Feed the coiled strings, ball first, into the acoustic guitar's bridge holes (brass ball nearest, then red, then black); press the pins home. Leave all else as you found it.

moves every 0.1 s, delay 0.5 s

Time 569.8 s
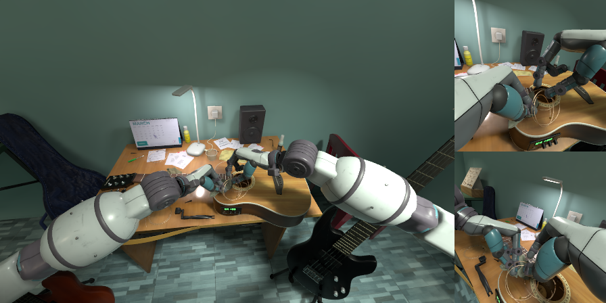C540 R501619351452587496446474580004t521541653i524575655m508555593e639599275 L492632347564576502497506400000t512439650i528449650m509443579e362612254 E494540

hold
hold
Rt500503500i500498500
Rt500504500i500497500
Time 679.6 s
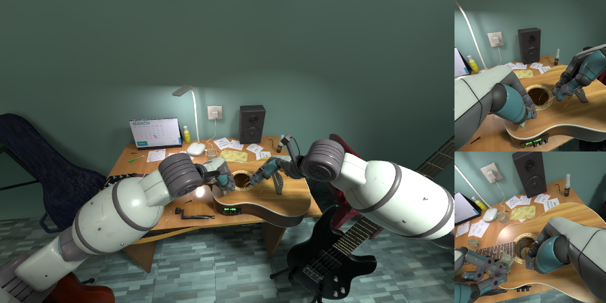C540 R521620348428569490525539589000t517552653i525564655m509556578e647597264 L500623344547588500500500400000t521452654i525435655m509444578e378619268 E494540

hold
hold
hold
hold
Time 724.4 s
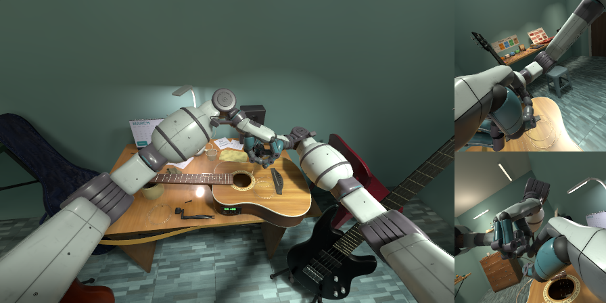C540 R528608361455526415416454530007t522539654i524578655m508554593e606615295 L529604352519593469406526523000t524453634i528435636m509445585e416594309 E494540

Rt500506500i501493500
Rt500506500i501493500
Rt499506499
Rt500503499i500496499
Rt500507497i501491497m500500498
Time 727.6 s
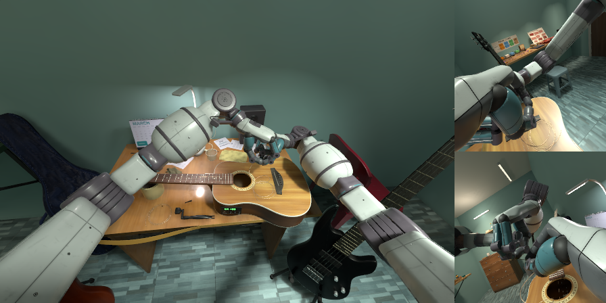C540 R529608362455526415416454530000t521550653i525564655m508556579e605614296 L529604352519593469406526523000t524454634i528435636m509445585e416594309 E494540

Lt500499500m500500502
hold
hold
hold
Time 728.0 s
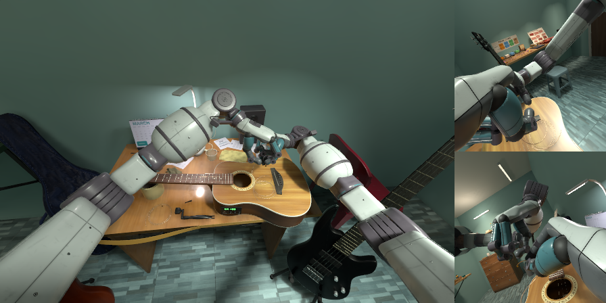C540 R529607362455526415416454530000t521550653i525564655m508556579e605614296 L529604352519593469406526523001t524458634i527428636m509446589e416594309 E494540

hold
L494493502
L485480506
R501499501503500500500 L479466510501498499500
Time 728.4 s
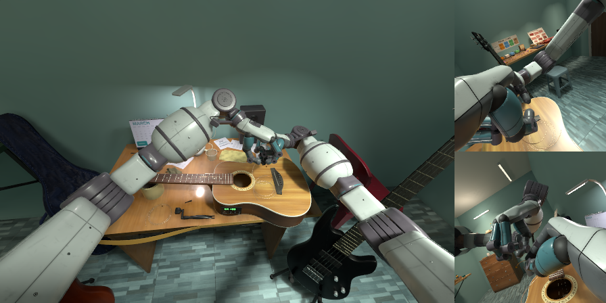C540 R529607362455526415416454530000t521550653i525564655m508556579e605614296 L529604352519593469406526523004t524460633i527424635m509446593e416594309 E494540

R503498504508501499500 L481458513503495497500e485481504
R504497504514502499500 L486458518504492495500e484483502
R503498501518503499500 L489462524505490493500
R502500498519503499500 L489474532506488492500
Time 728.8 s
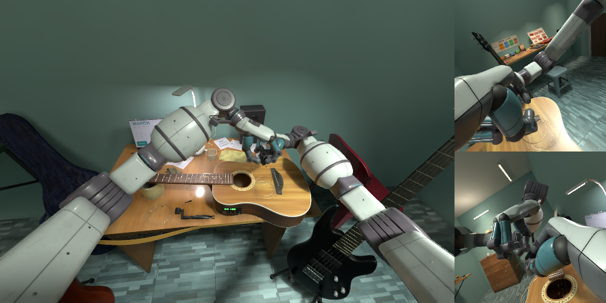C540 R529608362455526415416454530000t521550653i525564655m508556579e605614296 L527603353519593469406526523004t524460633i527424635m509446593e415594309 E494540

R502499498520503498500 L487486541507487492500
R502499497520503498500 L486498545507486492500
R502499497520503499500e516496492 L485507545507486491500e491511492
R501500497520502499500 L488517539506487492500e492515490
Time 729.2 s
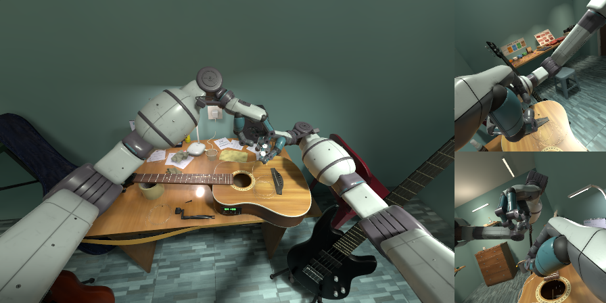C540 R530607364454538420417451525000t521550653i525564655m508556579e606612297 L521587359525593475406530517004t524460633i527424635m509446593e410587310 E494540

R502499497521503499500 L490526532505490494500
R501500496520503499500 L494536523504493495500
R502501496520503499500 L495546517504494497500
R502500496520503499500 L497551512503495497500
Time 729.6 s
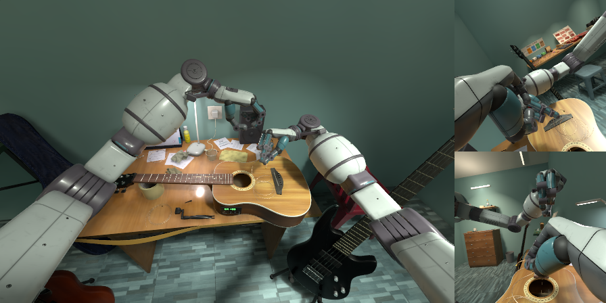C540 R531608363452557433416448516000t521550653i525564655m508556579e611611294 L517581374537592487408538505004t524460633i527424635m509446593e407587309 E494540

R502500496520503499500 L497553511503495497500e500527484
R502500496520503498500 L498543507502496498500
R501501496520503498500 L498523503
R501501496520503499500 L500505501501499500500
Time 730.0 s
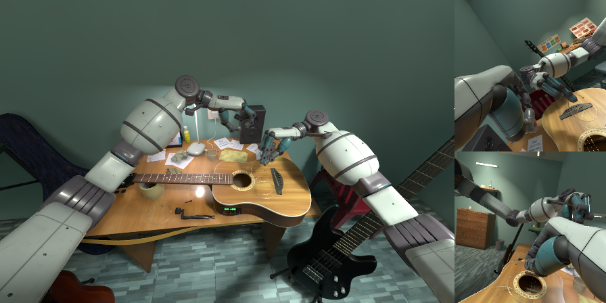C540 R531609363451573453416446504000t521550653i525564655m508556579e617610290 L513590388547588498412546495004t524460633i527424635m509446593e405594306 E494540

R501502495520502499500 L500499500
R501502495520502499500e515502479
R502502496520503499500
R502503496520503499500
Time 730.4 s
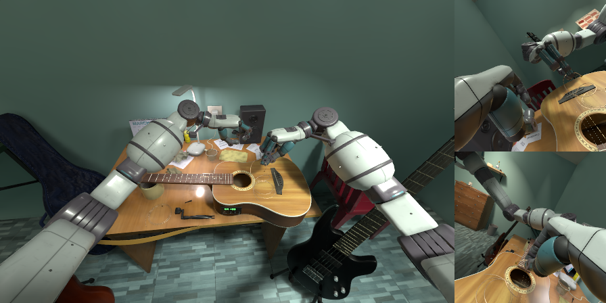C540 R532610362451585481415449491000t521550653i525564655m508556579e623611284 L512611392550586505414550491004t524460633i527424635m509446593e406604300 E494540

R501503495520503499500
R501503495520502499500 L506502499
R501503495520502499500 L516507498
R501504496520503499500 L524512497
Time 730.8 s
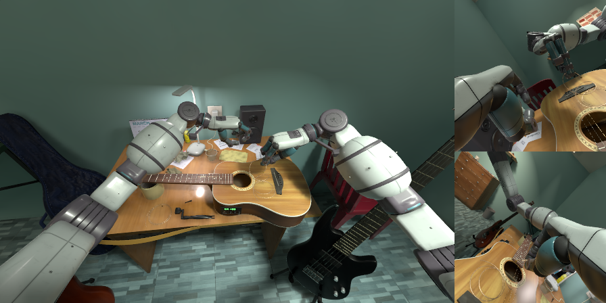C540 R532611362452588507413454480000t521550653i525564655m508556579e628612276 L512611392550586505414550491004t524460633i527424635m509446593e406605299 E494540

R501505496520503499500 L527513496
R504507496518503499500 L527513496
R507512497514502499500 L527512496
R513516496509501499500 L526513497
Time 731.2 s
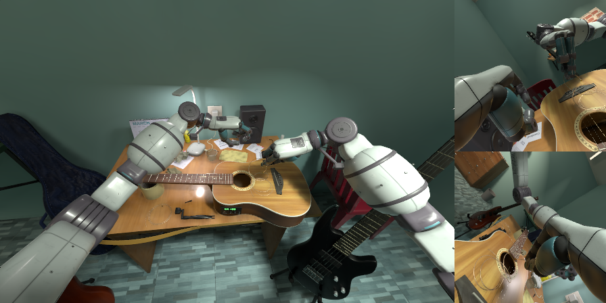C540 R533611361454582533412462471000t521550653i525564655m508556579e633614267 L513612392550586505414550491004t524460633i527424635m509446593e406605299 E494540

R520515497 L527512496
R527510496 L527513496e514504502
R530505496 L527512496e514503502
R530504496 L526512496e515503501
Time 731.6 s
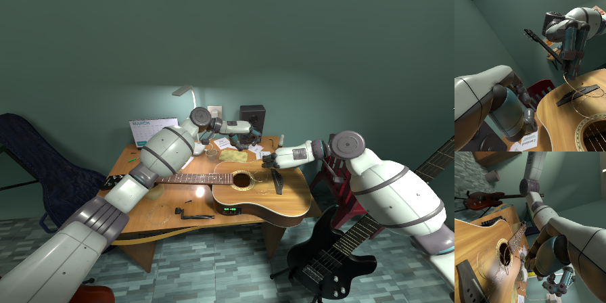C540 R533613361457573553410471467000t521550653i525564655m508556579e636618256 L523616391550586505414550491004t524460633i527424635m509446593e412608300 E494540

R527505496 L526512496e517504501
R519506497500500500500 L527513496
L526513497
L521509497
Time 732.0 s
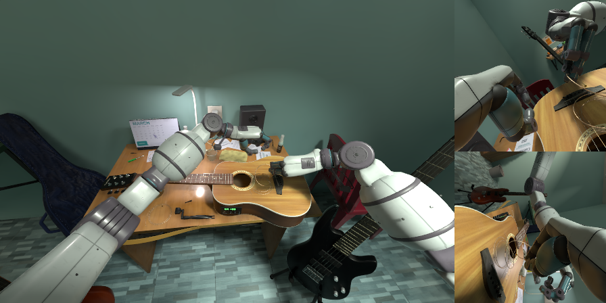C540 R543618359457568559410474465000t521550653i525564655m508556579e639619247 L535622389550587505414550491004t524460633i527424635m509446593e419610300 E494540

L510505498
hold
hold
hold
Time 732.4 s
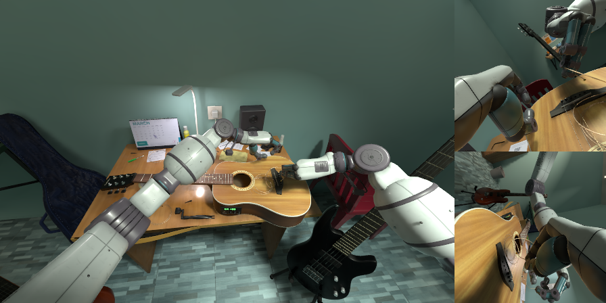C540 R552620358457568560410474465000t521550653i525564655m508556579e642617241 L545627388550586505414550491004t524460633i527424635m509446593e425611301 E494540

hold
hold
hold
hold
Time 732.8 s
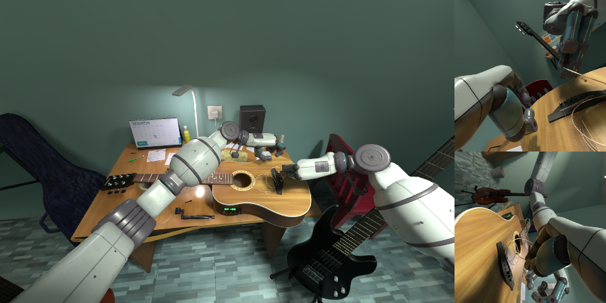C540 R552620358457568559410474465000t521550653i525564655m508556579e642617241 L549628387550586505414550491004t524460633i527424635m509446593e429612301 E494540

hold
hold
R500502499505497498500
R500504498510493496500
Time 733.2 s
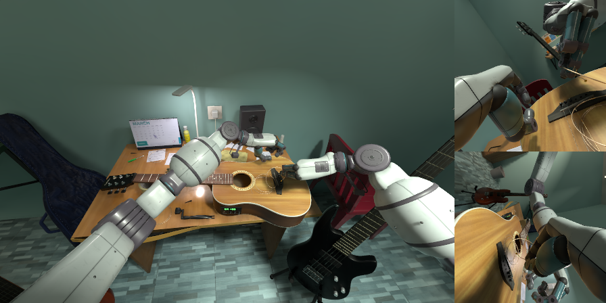C540 R552620358457568559410474465000t521550653i525564655m508556579e642617241 L549629387550586506414550491004t524460633i527424635m509446593e429612301 E494540

R500505498513491494500
R500505498513491494500
R500505498513492494500
R500506498513492494500
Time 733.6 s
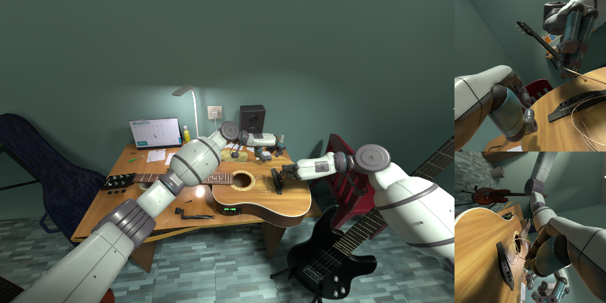C540 R552620358457568560410474465000t521550653i525564655m508556579e642617241 L549629387550586506414550491004t524460633i527424635m509446593e429612301 E494540

R501506498513491494500
R501507498513491494500
R501507498513491495500
R500507498512492495500
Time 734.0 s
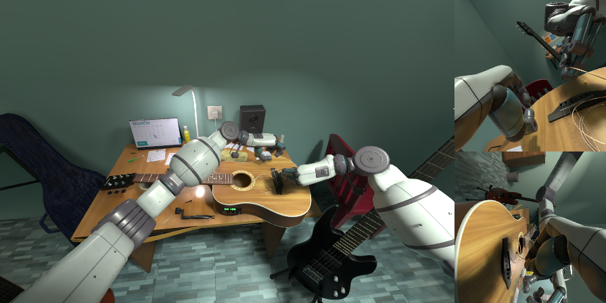C540 R552622358455560566414488451000t521550653i525564655m508556579e642618240 L549629387550586506414550491004t524460633i527424635m509446593e429612301 E494540

R500505499508495496500
hold
hold
hold
